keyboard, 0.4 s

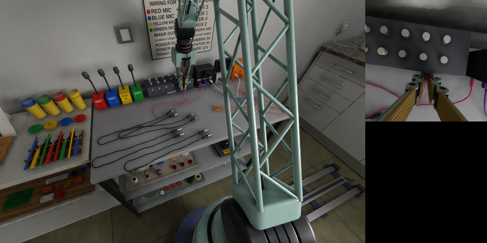R 1 548 819, -2 100 6, 93 0 36, 10. Base. Head -22 47. Camera 607, 0 74 68, 100 0 0

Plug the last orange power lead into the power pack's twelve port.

> z13
